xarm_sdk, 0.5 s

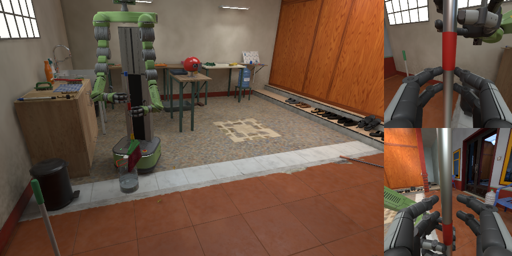R 495 148 905, 1 100 0, 100 -1 -1, 34, tips 18 -25 147, 18 25 147, -18 25 146, -18 -25 146. L 491 156 786, 71 -71 0, -71 -71 0, 17, tips 18 17 146, 18 -16 145, -18 -16 146, -18 17 146. Base. Camera 2040 807 1347, -92 -9 -39, -11 99 2
right.set_servo_cartesian([495.4, 147.7, 905.5, -96.5, -89.7, 6.2])
right.set_gripper_position(230)
right.move_thumb(18.0, -25.1, 146.9)
right.move_index(18.4, 24.9, 147.1)
right.move_middle(-18.4, 24.6, 146.3)
right.move_ring(-18.4, -24.9, 146.3)
left.set_servo_cartesian([490.6, 156.3, 786.3, 45.6, -89.8, 89.3])
left.set_gripper_position(115)
left.move_thumb(18.3, 16.9, 145.8)
left.move_index(18.4, -16.1, 145.5)
left.move_middle(-18.4, -16.0, 145.5)
left.move_ring(-18.4, 16.6, 145.9)
base.move(0.0, 0.0, 0.0)

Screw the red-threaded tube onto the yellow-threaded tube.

right.set_servo_cartesian([494.3, 146.3, 904.7, -27.3, -89.3, -63.0])
right.set_gripper_position(111)
right.move_thumb(18.1, -16.0, 146.2)
right.move_index(18.4, 15.1, 146.4)
right.move_middle(-18.4, 17.7, 146.3)
right.move_ring(-18.4, -17.9, 146.3)
left.set_servo_cartesian([490.6, 156.3, 786.8, 46.1, -89.9, 88.8])
left.set_gripper_position(12)
left.move_thumb(18.4, 10.0, 143.2)
left.move_index(18.4, -6.4, 141.8)
left.move_middle(-18.4, -6.0, 142.4)
left.move_ring(-18.4, 5.2, 141.9)
base.move(-0.2, 0.1, 0.0)
